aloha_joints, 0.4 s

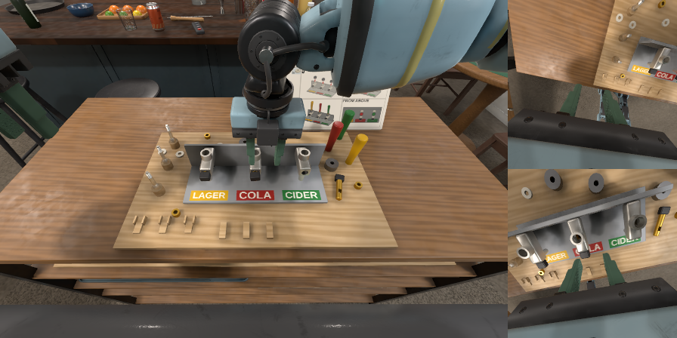R joints 138 16 -103 99 -70 81 -99, 454 -22 139, 1 0 -100, -2 -100 0, 39. L joints 152 63 -99 113 -65 104 -127, 408 316 253, 0 0 -100, 0 -100 0, 40. Torso joints 416. Base. Head 0 51. Camera 185 0 437, 63 0 -78, 0 -100 0
[2.660, 1.093, -1.736, 1.981, -1.136, 1.821, -2.220, 0.36, 2.400, 0.280, -1.790, 1.728, -1.227, 1.414, -1.737, 0.35, 0.416, 0.000, 0.000, 0.000, -0.001, 0.891]

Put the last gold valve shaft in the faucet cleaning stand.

[2.661, 1.092, -1.735, 1.980, -1.136, 1.822, -2.220, 0.36, 2.438, 0.491, -1.842, 1.810, -1.233, 1.426, -1.768, 0.35, 0.416, 0.000, 0.000, 0.000, -0.001, 0.891]
